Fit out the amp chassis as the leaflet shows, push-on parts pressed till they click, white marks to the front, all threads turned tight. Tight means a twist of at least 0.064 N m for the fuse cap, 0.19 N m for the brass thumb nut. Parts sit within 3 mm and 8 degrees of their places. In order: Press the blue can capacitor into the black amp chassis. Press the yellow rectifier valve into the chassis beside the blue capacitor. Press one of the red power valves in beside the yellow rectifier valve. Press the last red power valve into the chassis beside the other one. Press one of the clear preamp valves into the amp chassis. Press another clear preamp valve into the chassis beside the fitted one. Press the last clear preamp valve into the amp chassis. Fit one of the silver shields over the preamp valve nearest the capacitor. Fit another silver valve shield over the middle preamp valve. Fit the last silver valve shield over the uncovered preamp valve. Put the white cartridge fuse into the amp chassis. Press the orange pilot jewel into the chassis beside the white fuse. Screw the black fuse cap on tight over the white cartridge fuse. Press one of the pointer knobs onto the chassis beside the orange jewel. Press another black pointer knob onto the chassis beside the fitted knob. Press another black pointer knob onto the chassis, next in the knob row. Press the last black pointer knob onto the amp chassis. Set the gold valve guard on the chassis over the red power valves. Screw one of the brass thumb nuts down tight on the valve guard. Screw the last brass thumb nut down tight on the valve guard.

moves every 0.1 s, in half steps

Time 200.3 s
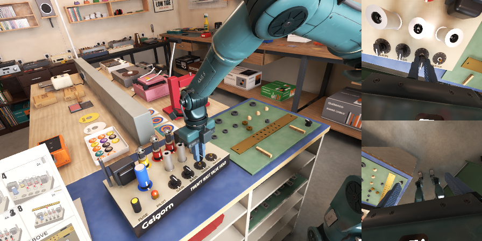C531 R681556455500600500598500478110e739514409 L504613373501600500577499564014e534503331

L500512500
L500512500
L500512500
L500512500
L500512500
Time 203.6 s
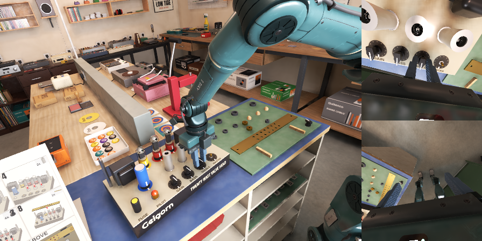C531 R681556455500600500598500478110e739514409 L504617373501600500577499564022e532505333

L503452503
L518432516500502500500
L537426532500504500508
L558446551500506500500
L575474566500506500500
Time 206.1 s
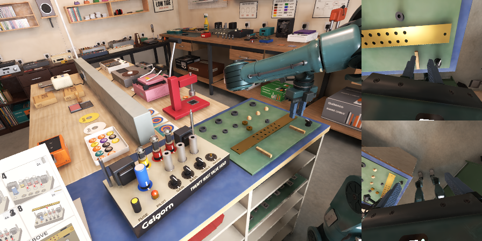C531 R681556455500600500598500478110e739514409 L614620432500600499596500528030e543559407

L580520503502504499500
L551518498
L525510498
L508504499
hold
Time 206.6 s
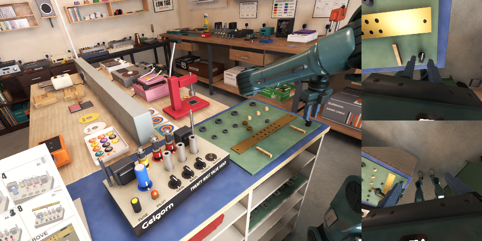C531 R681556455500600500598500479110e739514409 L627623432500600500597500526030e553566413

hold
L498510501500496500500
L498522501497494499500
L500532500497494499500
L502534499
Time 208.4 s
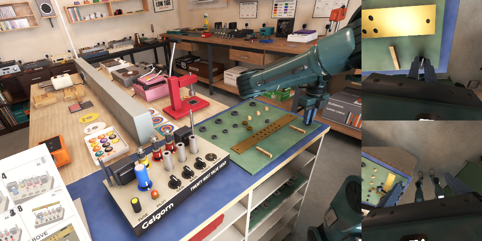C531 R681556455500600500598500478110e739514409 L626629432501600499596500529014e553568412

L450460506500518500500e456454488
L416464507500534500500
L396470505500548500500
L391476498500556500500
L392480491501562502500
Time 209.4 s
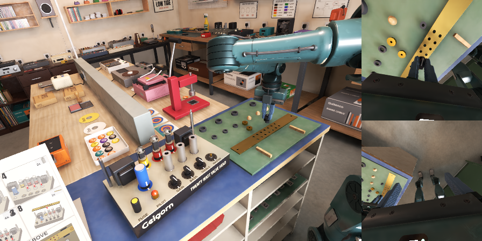C531 R681556455500600500598500478110e739514409 L577616428500600500576499435014e525533384

L417488472499568503500
L418488469501568502500
L419486467500570500500e497436436
L422488463498570501500
L422488459498570501500
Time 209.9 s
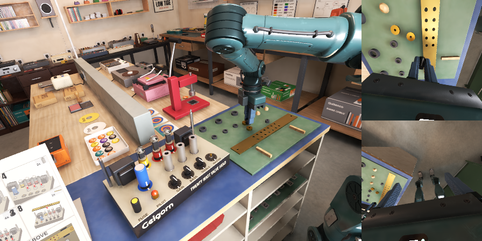C531 R681556455500600500598500478110e739514409 L556612419500600500524500403014e523516368

L422490455498570501500
L422490453500570500500
L422490448500570500500
L421488442500570500500
L421490436498568501500e520464448
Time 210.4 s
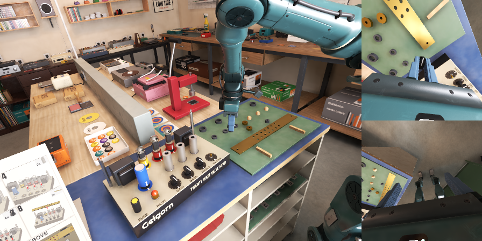C531 R681556455500600500598500478110e739514409 L535610405500600500463500407014e527501355

L420492429498566501500e519474442
L423494424498562501500
L427498420498554501500
L434502421499544498500
L455510439499528498500
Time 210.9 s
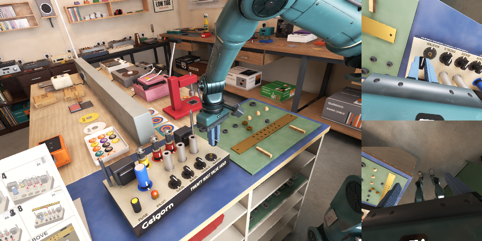C531 R681556455500600500598500478110e739514409 L517609386501600500425501434014e532497340

L472516460
L488512481
hold
L502500499
hold
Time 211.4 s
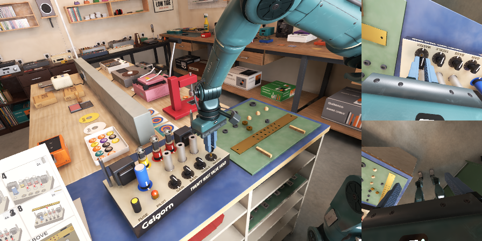C531 R681556455500600500598500478110e739514409 L514611382501600500423500436014e533498338

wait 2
L500502500
L500508500
L502512499
L502512499
L500512500
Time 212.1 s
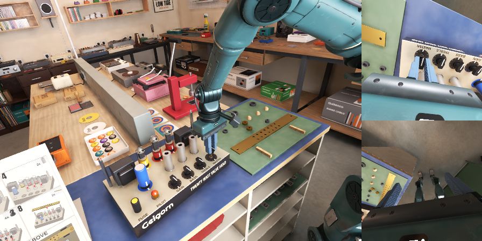C531 R681556455500600500598500478110e739514409 L515613382501600500423500436014e532499339

L498510501
L500512500
L500512500
L500512500
L500512500
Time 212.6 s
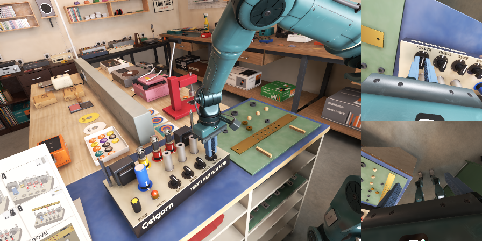C531 R681556455500600500598500478110e739514409 L515616382501600500423500436014e531500340

L500512500
L500512500
L500514500
L500518500
L500522500
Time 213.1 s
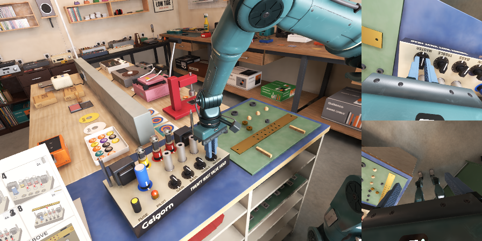C531 R681556455500600500598500478110e739514409 L515618382500600500423500436014e530501341

L498500501
L498500501
L498500501500500500500
hold
L498500501
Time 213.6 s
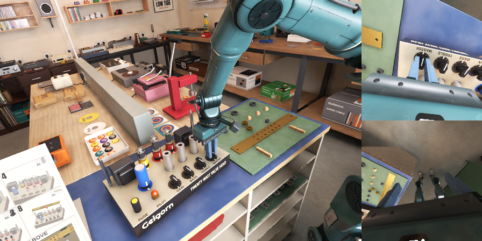C531 R681556455500600500598500478110e739514409 L515618382501600500423500436014e530501341

hold
hold
L500498500
hold
L500496500
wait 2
L500498500500500500510
L500500500500500500508
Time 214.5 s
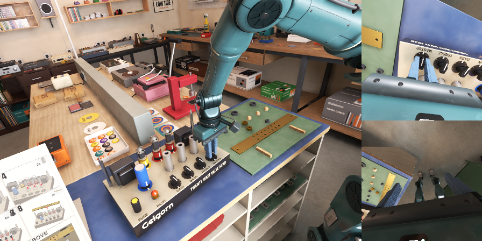C531 R681556455500600500598500478110e739514409 L515618382501600500423500436014e530501341

hold
hold
hold
hold
L500480500
L503460503
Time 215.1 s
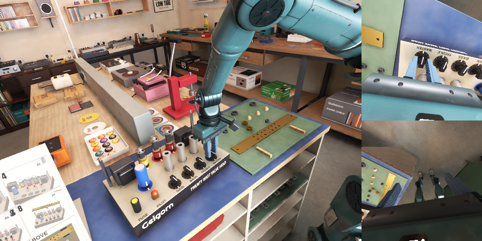C531 R681556455500600500598500478110e739514409 L515615382501600500423500436022e531500340

L518448516500494500500
L536452535500484500540
L553474558500472500500
L563500573500462500500
L570516579502452499500
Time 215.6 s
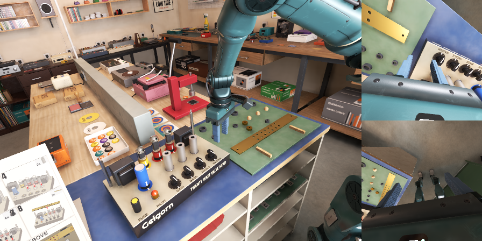C531 R681556455500600500598500478110e739514409 L527608395500600500439500420050e532495345

L569518577502444499500
L570520575502438499500
L570522573501436502500e473552559
L573524571501436502500
L574524569502436499500
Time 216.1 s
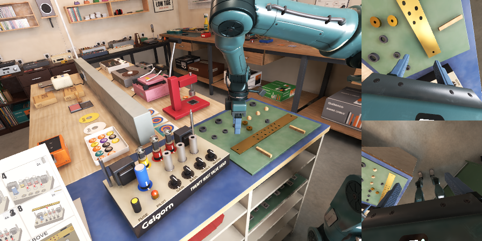C531 R681556455500600500598500479110e739514409 L546614414500600500490500400062e525506361

L579526560502434499500
L584528556502436499500
L589530547502440499500
L590532538502446499500
L591534525500454500500
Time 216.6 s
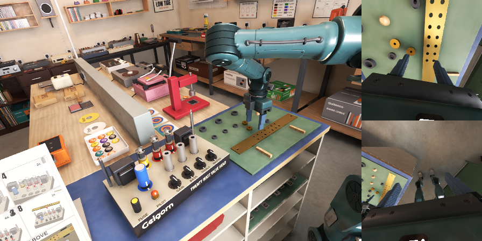C531 R681556455500600500598500478110e739514409 L568622426500600500542500409062e523526378

L583536513500462500500
L562534502500476500500
L538528497500490500500
L516518497502496499500
hold
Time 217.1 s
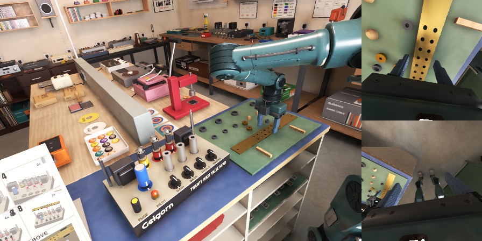C531 R681556455500600500598500478110e739514409 L580629427500600500555500417062e526539387

L499500498500500500500
hold
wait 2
L503510501499500498500
L503518501498500496500
L502520499
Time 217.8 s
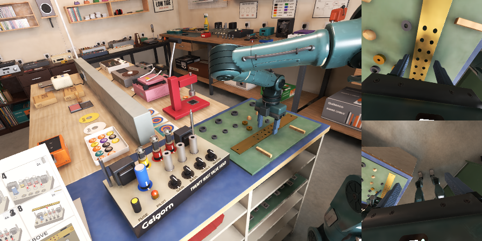C531 R681556455500600500598500478110e739514409 L581630427501600499555499417062e526540388

L499516498
L500510500
hold
hold
L500500500500500500474
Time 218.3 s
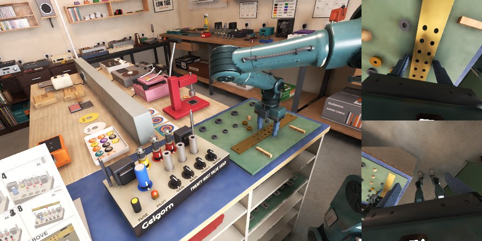C531 R681556455500600500598500478110e739514409 L580633427501600499555499417062e527541388

hold
hold
hold
hold
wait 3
L500482500
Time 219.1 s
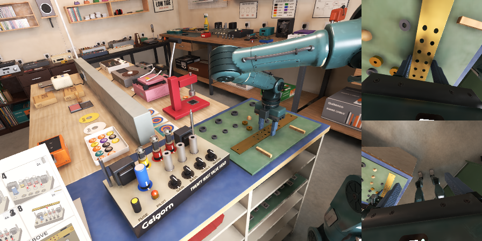C531 R681556455500600500598500478110e739514409 L581633427501600499555499417048e527541388

L497460497
L481436486
L460420471
L437422459500498500500
L423434452e491400412
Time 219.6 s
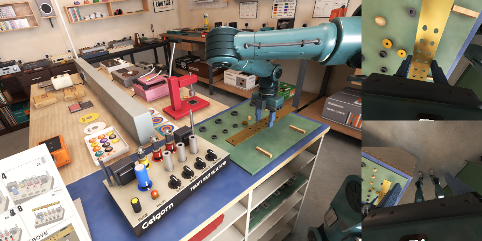C531 R681556455500600500598500478110e739514409 L573617421501600500556499417048e523525377

L414446451500498500500
L410450451500496500500
L408456452
L404458453498498501500
L401460455498496501500
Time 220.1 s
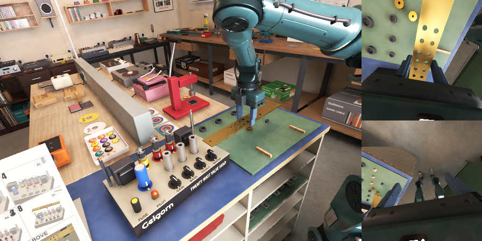C531 R681556455500600500598500478110e739514409 L549604409502600500558499418048e527501354

L400462459
L399464460501496502500e526474439
L399466460e521490446
L398466463498498501500
L397466467498496501500
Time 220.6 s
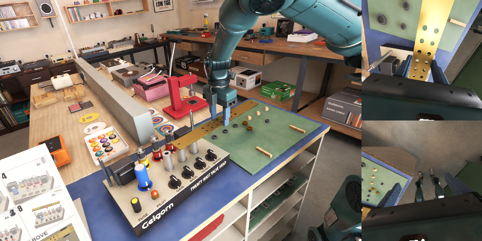C531 R681556455500600500598500478110e739514409 L522595399502600500560499420048e533495339

L396468470
L394470471500496500500
L395470472
L394472475501498502500
L393474478499498503500
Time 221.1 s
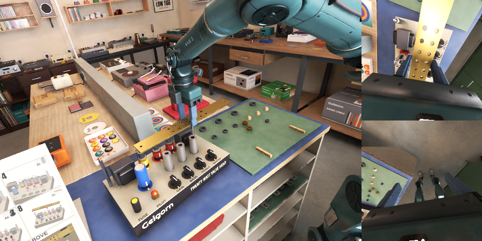C531 R681556455500600500598500478110e739514409 L494588391502600500562499422048e533499336

L390478481499496503500
L392486485
L398494489500498500500
L426508494
L456518499
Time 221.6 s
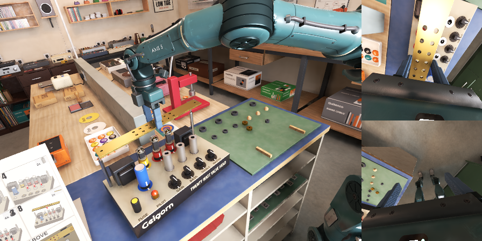C531 R681556455500600500598500478110e739514409 L468585388502600500564498423048e526510345

L480514500
hold
hold
hold
hold
L499506503
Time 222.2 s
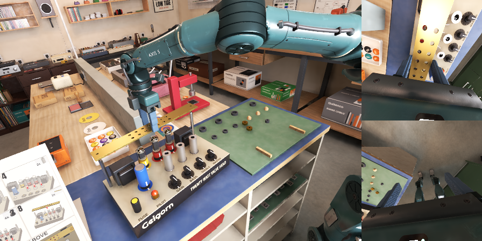C531 R681556455500600500598500478110e739514409 L466587388501600499564499423048e525512347

L498512505
L498512505
L498508501
L499506498
L500506500
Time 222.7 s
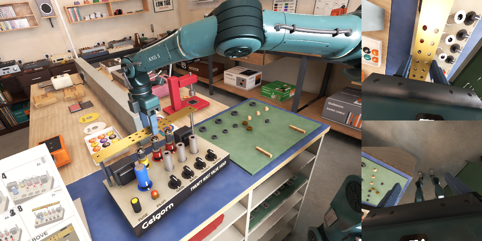C531 R681556455500600500598500479110e739514409 L465590388501600499564499423048e525513348

hold
hold
hold
L502502499501500502500
L502506499499498503500
L501506497
